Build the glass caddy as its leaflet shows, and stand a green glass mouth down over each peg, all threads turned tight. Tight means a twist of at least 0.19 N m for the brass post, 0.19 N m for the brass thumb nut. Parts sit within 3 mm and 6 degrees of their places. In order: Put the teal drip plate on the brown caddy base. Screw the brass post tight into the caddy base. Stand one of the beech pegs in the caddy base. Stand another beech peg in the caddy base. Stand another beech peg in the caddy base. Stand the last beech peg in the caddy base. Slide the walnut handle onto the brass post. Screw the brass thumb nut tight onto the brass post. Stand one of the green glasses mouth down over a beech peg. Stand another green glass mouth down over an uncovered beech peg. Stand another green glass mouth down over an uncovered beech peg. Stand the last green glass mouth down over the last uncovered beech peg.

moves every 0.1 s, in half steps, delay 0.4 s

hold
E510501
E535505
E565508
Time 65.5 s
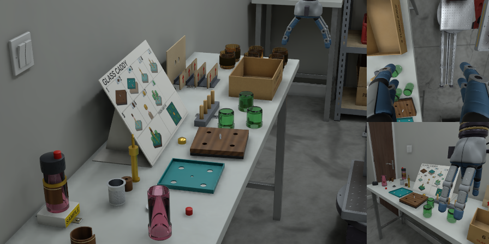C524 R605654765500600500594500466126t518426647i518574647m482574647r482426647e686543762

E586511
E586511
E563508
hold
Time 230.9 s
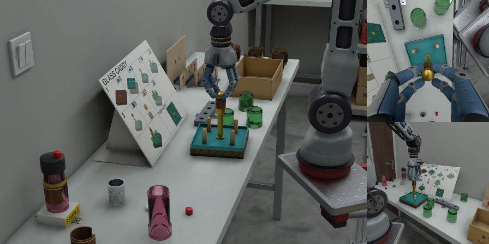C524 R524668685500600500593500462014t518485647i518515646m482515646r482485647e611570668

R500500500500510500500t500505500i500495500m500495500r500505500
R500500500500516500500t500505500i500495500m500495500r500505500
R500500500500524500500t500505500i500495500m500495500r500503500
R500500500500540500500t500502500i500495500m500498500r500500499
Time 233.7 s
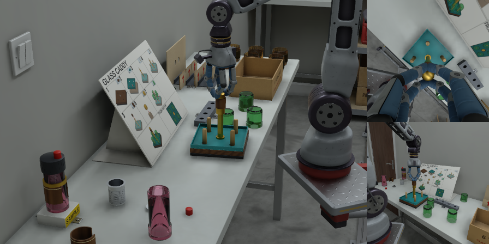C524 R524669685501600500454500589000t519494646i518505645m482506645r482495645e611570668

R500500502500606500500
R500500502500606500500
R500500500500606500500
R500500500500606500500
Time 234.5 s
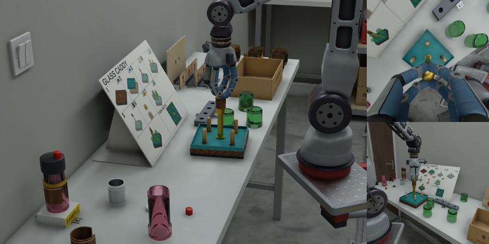C524 R524669685500600499589501545000t519494646i518505645m482506645r482495645e611570667

hold
Ri500484492m500483492r500517491
R500500502500496500500t500507496i500490495m500489495r500511495
R500500502500490500500t500498499i500501499m500500499r500499499
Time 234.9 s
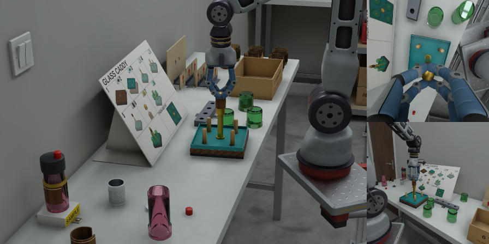C524 R524669685500600499600500499000t519494646i518505645m482506645r482495645e611570668

R500500500500482500500t500491501i500509501m500508501r500491501
R500500500500474500500m500509501r500491501
R500500502500458500500i500509502r500491502
R500500500500440502500r500495501
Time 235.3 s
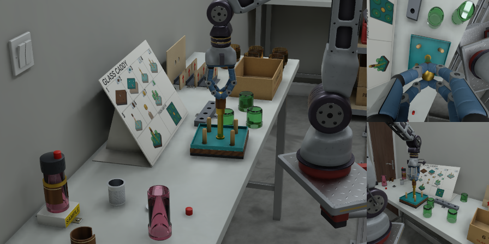C524 R524669685500600499600500501000t519494646i518506645m482506645r482495645e611570668

R500500500500420502500i500502501r500498500
R500500500500406500500
R500500500500400500500r500501500
R500500500500398500500
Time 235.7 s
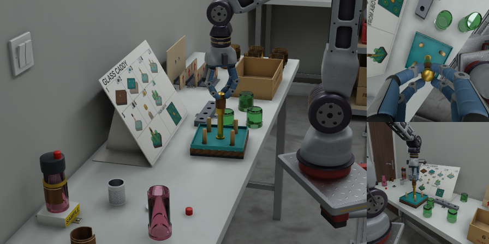C524 R524669685500600499597500526012t519486647i518514646m482514646r482485647e611570668

R500500500500396500500
R500500500500396500500
R500500500500398502500
R500500500500398502500
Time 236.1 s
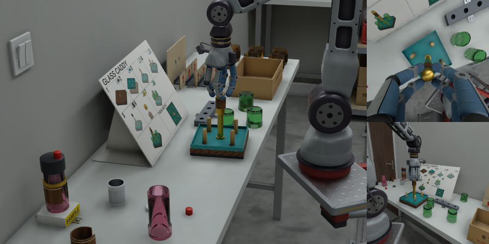C524 R525669685500600499558500581014t519485647i518516647m482515646r482485647e611570668

R500500500500398500500
R500500500500398500500
R500500500500398500500
R500500500500398500500
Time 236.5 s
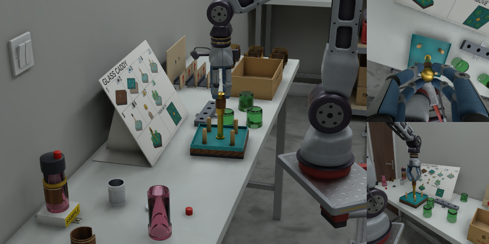C524 R524669685500600500486500599014t519485647i518515647m482515646r482485647e611570668

R500500500500398500500
R500500500500398500500
R500500500500398500500
R500500500500398500500
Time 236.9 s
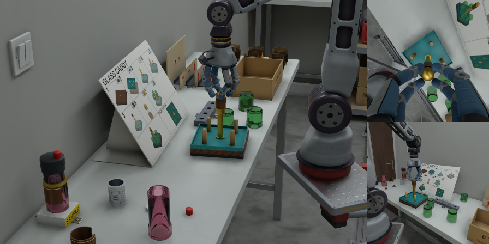C524 R525669685500600500422500562014t519485647i518515647m482515646r482485647e611570668

R500500500500398500500
R500500500500396500500
R500500500500396500500
R500498500500398500500
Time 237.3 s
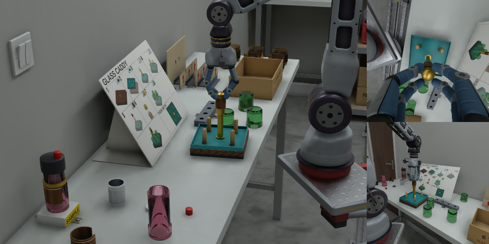C524 R525669685500600500400500492014t519485647i518515647m482515646r482485647e611570668

R500500500500398500500
R500500500500404500500
R500500500500440500500
R500500500500478502500
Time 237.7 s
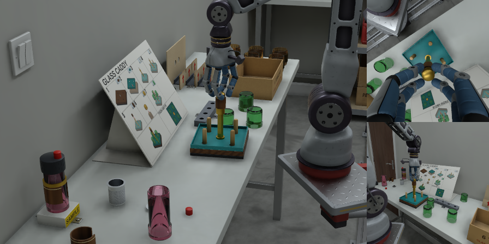C524 R525669685500600500433500425014t519485647i518515647m482515646r482485647e611570668

hold
R500500500500500500500
Rt499502500i500498500m500499500r500502500
R500500500500502500500t499505500i500494500m500496500r500505500
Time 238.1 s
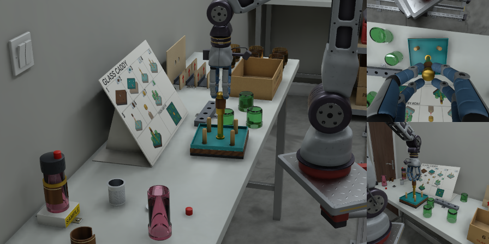C524 R524669685500600500482500402014t519485647i518515647m482515646r482485647e611570668

R500500500500504500500t500505500r500505500
R500500500500508500500t500505500i500494500m500496501r500505500
R500500500500510500500t500505500i500494500m500496501r500506500
R500500500500516500500t500505500i500494500m500495500r500505500
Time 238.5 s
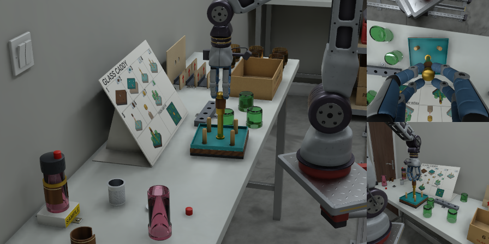C524 R524669685500600500483500402012t518487647i518515647m482515646r482486647e611570667

R500500500500524500500t500501499i500498499m500493499r500505499
R500500500500540500500t500505497i500492496m500492496r500507496
R500500500500558500500t500511495i500484492m500484493r500515493
R500500500500578500500t500512495i500484492m500484492r500515493
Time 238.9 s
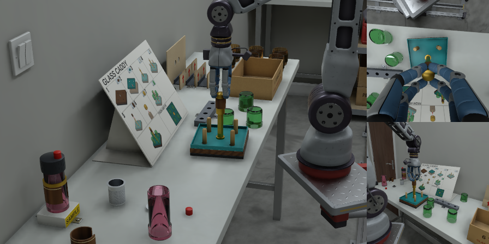C524 R525669685500600500476500403000t518492647i518508648m482510647r482492647e611570668

R500498500500594500500i500485493m500485493
R498498500500600500500
R498498500500602500500
R498498500500602500500t500511495i500484492m500485493r500514493
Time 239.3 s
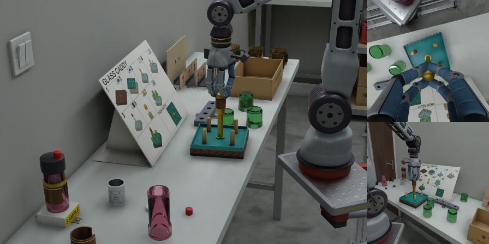C524 R525669685500600500445500417000t519494646i518506646m482507646r482495646e611570668

R500500500500602500500t500512494i500482491m500483491r500516491
R500500500500602500500t500514493i500480490m500481490r500518490
R498498500500602500500i500479489m500480490r500519490
R498498502500600500500t500510496i500485493m500486494r500513494
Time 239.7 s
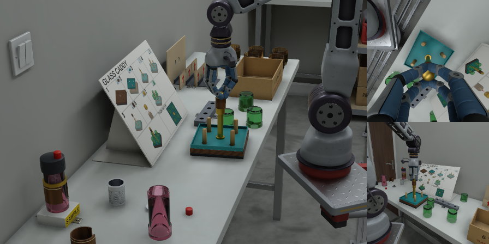C524 R525669685500600500403500476000t519495646i518506646m482507646r482495646e611570668

R500500502500600500500
R500498500500602500500t499509496m500487494r500512494
R500498500500602500500t499511494i500485492m500485492r500515492
R500500500500602500500t499510495i500486493m500487493r500513493
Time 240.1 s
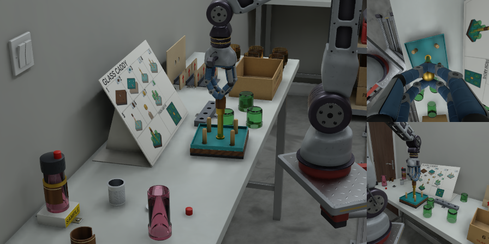C524 R524669685501600500412500548000t519496646i518503646m482505646r482497645e610570668

R500500500500602500500t499509496i500487494m500488494r500512494
R500498500500602500500
R500498500500602500500
R500500500500602500500t499508496i500489494m500489494r500511495
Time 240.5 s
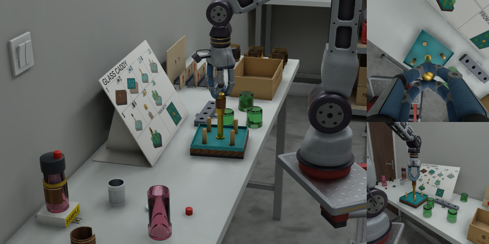C524 R524669685501600500468500595000t519496646i518503646m482504646r482497645e610570668

R500500500500594500500m500489495r500510496
R500498500500560500500
Rt499511495i500488494m500486494r500510495
Rt499513494i500486493m500485492r500512493
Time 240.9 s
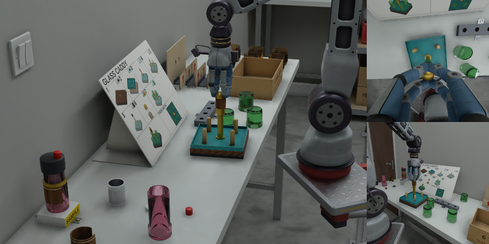C524 R524669685500600499542500591000t519496647i518502646m482505646r482498645e610570668

Rm500484492
hold
Rt500505496i500494496m500492495r500503497
Rt500490499i500511500m500508499r500486501
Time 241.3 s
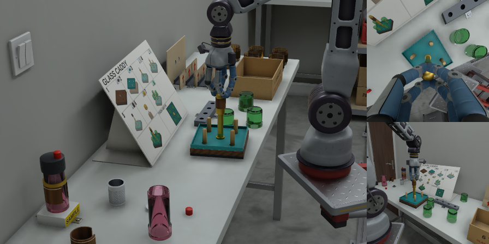C524 R524669685500600499571500571000t519494647i518503646m482506647r482499645e611570668

Rt500484499i500522501m500519500r500475502
Rt499482500i500525502m500522501r500472503
R498500500i500520501r500474502
Ri500508500m500507500r500491501
Ri500501500r500499500
Rr500503500
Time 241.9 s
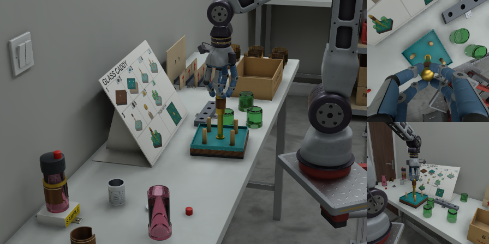C524 R525669685500600499571500571018t519482646i518516646m482517646r482486645e611570668

R505500497500490500500
R511500494500480500500
R513498493500474500500
R511498494500474500500
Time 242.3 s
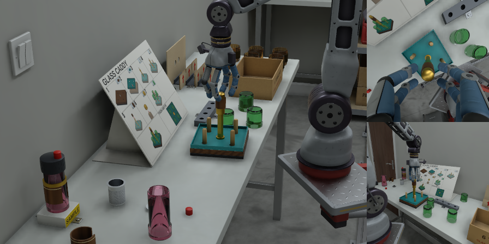C524 R524669685500600499571500571039t518473647i518528647m482527647r482471647e611570668

R513500493500474500500
R513500493500476500500
R507500496500486500500
hold
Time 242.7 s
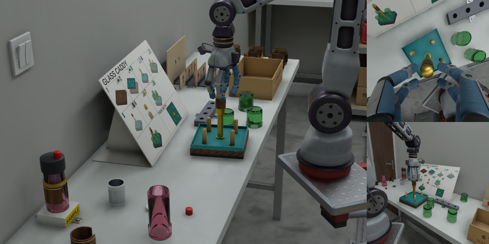C524 R526669684500600499560500580038t518473647i518527647m482527647r482473647e613570667

hold
R500500500500500500500t500504500i500496500m500497500r500503500
Rt500505500i500495500m500495500r500505500
Rt500505500i500494500r500505500
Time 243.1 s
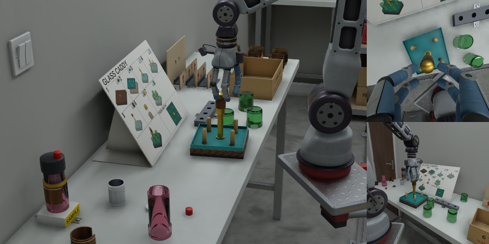C524 R528669682500600500548500588038t518473647i518527647m482527647r482473647e615571667

Rt500505500i500494500m500495500r500505500
Rt500505500i500494500m500495500r500505500
Rt500503500i500494500m500495500r500505500
Rt501500500i500499500m500495500r500505500
Rm500495500r500505500
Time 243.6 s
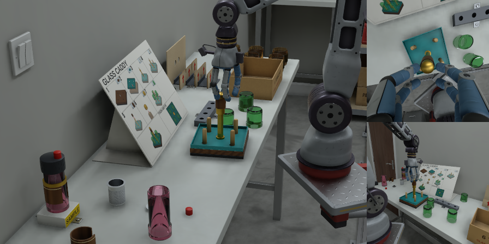C524 R528669682500600500548500588029t518478647i518523647m482523647r482477647e615571667

Rt500500499i500500499m500495500r500505500
Rm500495500r500505500
Rm500495500r500505500
Rm500495500r500505500
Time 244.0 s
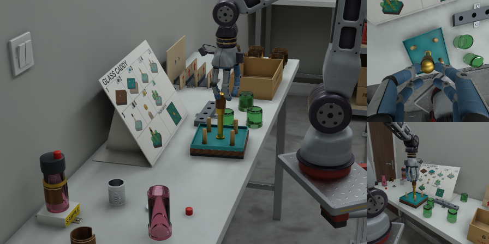C524 R528669682500600500548500588024t518479647i518520648m482518647r482482647e615571667

Rm500495500r500505500
Rm500495500r500505500
Rm500495500r500505500
Rt500506498i500491497m500493496r500508496
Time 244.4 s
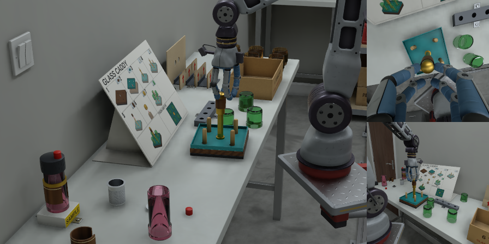C524 R528669682500600500548500588025t518479647i518520647m482512647r482488647e615571667

Rt500517494i500476490m500479488r500521488
Rt500526488i500464481m500467477r500533477
Rt500527487i500462478m500466475r500534475
Rt500527486i500462478m500465475r500534475
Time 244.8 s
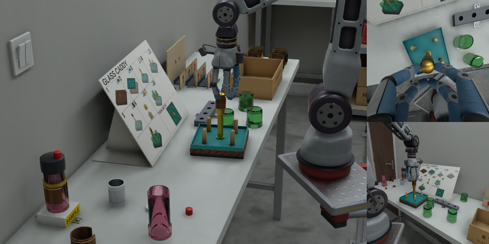C524 R528669682500600500548500588025t518479646i518520647m482507647r482493647e615571667

Rt500524488i500465481m500469479r500531479
Rt500527487i500462478m500466476r500534476
hold
Rt500521491i500469485m500472483r500527483
Ri500468484r500528482
Rt500520492i500470486m500473484r500527484
Rt500514495i500479491m500482490r500518490
Rt500512496i500481493m500484492r500516492
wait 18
Ri501481493
Ri501481493
Ri501481493
Ri501481493
Ri501481493
Ri502481493
Ri502481493
Ri502481493
Ri502481493
R500500500500502500500i502481493
R500500498500508500500i502481493
R500500498500512500500t499513495i502481493
R498500498500514500500i502481493
R498500498500516500500i502481493
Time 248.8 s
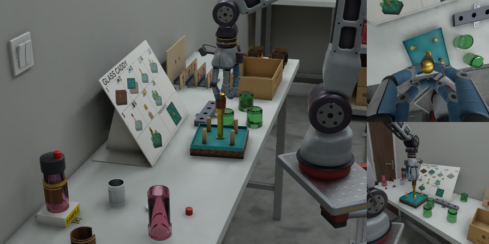C524 R528669683500600500548500587021t519481646i518518646m482505646r482495646e615571667

R500500498500516500500t500514495i502480492m500483491r500517491
R500500498500516500500i502480492m500482491r500518491
R500500498500514500500t501516494i502478491m500480489r500520489
R500500498500510500500t501519492i502474488m500476486r500524486
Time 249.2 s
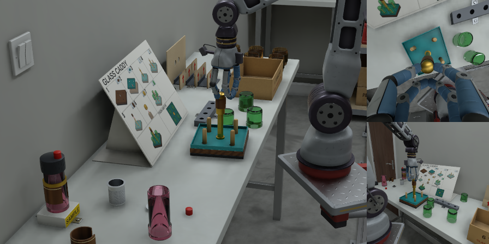C524 R528669682500600500555500584021t518481646i518518647m482505646r482495646e615571667

Rt501521490i501470485m500473483r500527483
Rt501524489i501467483m500470480r500530480
Rt501526487i501464480m500467477r500533477
Rt501527486i501462478m500466475r500534475
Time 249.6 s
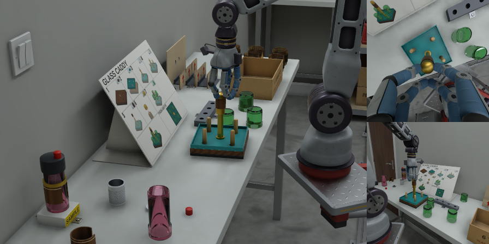C524 R528669682500600500564500577020t517481646i518518646m482505645r482495646e615571667

R500500500500504500500i501462478
R500500498500508500500i501462478
R498500498500512500500
R498500498500516500500
R498498498500520500500
R498500498500524500500
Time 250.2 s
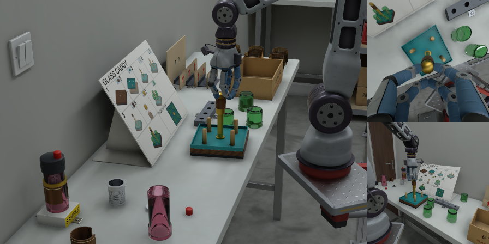C524 R528669682500600500566500575019t518482646i518517646m482505645r482495645e615571667

R498500498500524500500
R498498498500524500500
R498500498500524500500
R498500498500522500500
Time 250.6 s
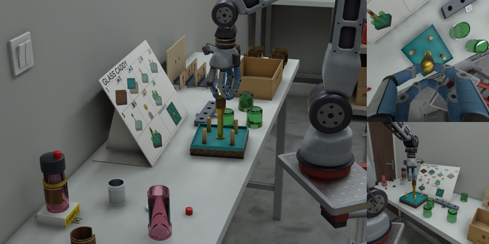C524 R527669681500600500573500568019t518482646i518518646m482505645r482495645e614571667

R498500498500514500500
hold
hold
R500500500500506500500
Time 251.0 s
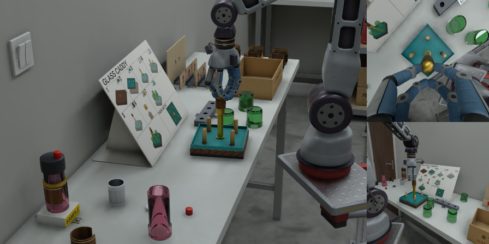C524 R527669681500600500584500554019t518482646i518517646m482505645r482495645e614570667

R498500500500510500500
R498500500500514500500
R498500500500514500500
R500500500500510500500
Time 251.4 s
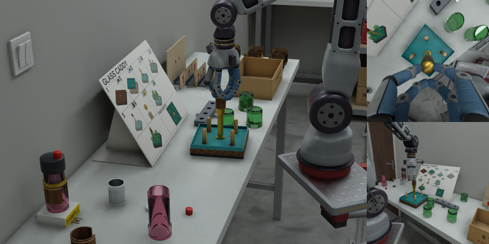C524 R527669681500600500587500550019t517482646i518518646m482505645r482495645e614570667

R500500500
hold
hold
Rt501514495i500479492m500481490r500519490
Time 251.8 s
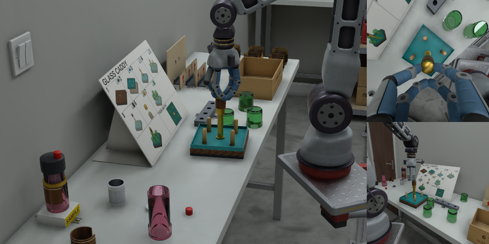C524 R526669681500600500590500543019t517482646i518518646m482505645r482495645e613570667

Rt500499500i500499500m500499500r500501500
Ri500501500m500501500r500499500
R500500500
Rt500500499m500500499r500500499
Ri500500499m500500499r500500499
Rt500496500i500504500m500504500r500496500
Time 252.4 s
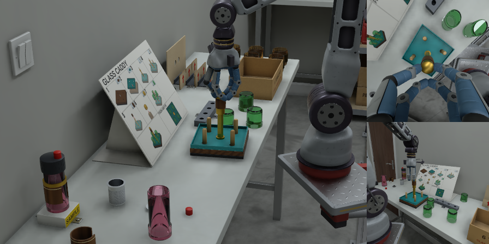C524 R526669681500600500591500542021t517481646i518518647m482506646r482495646e613570667

Rt501490501i500509500m500512501r500488501
Rt501487501i500512500m500519501r500481501
Rt501488501i500512500m500521501r500479501
Rt501489500i500511500m500518500r500481500
Rm500513500r500487500
Ri500504500
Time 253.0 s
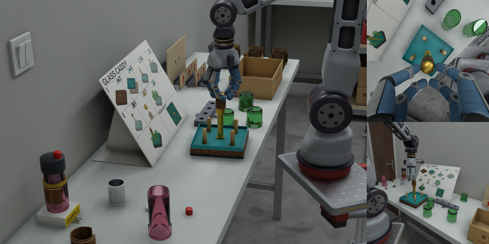C524 R526669681500600500591500541032t517475646i518523647m482511646r482489646e613570667

Rt499500500i500501500
R500490500t500502500
R500472500
R497462515500498500500t500502500
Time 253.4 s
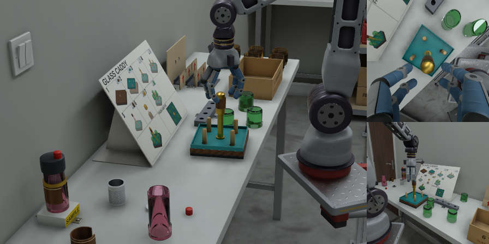C524 R526669681500600500591500541059t519461647i518536647m482533646r482466647e613570667

R491462536500494502500
R489474557500490500500
R488488572500488500500
R489508578500488500500
